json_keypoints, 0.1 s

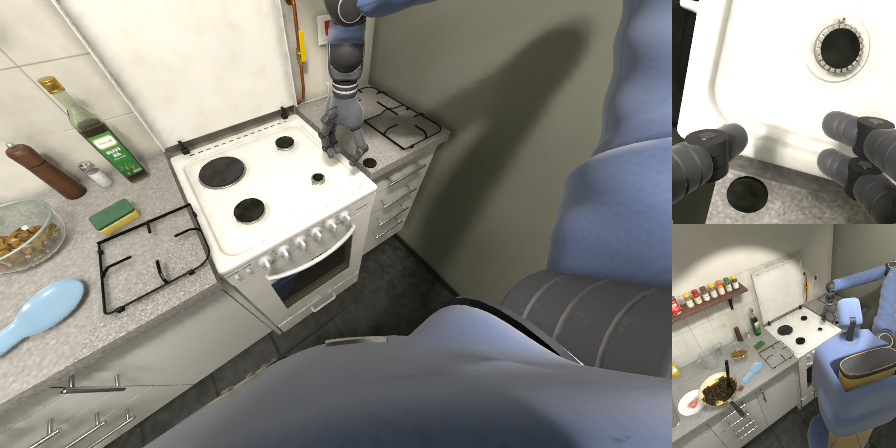R 663 -195 77, -1 0 -100, 83 55 -1, 52, tips 0 -38 177, 15 36 178, -15 36 178. Base. Camera 126 -25 513, 56 -15 -82, -27 -96 0
{"arm": {"points": [664.3, -195.5, 197.1, 633.4, -215.0, 77.3, 693.3, -175.3, 76.9], "thumb": [0.0, -37.9, 176.5], "index": [15.2, 36.5, 177.5], "middle": [-15.2, 36.3, 178.5]}, "base": [0.0, 0.0, 0.000]}

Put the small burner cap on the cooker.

{"arm": {"points": [676.5, -243.4, 195.5, 645.6, -261.8, 75.5, 707.3, -224.6, 75.5], "thumb": [0.0, -38.2, 176.6], "index": [15.2, 36.9, 177.6], "middle": [-15.2, 36.2, 178.6]}}
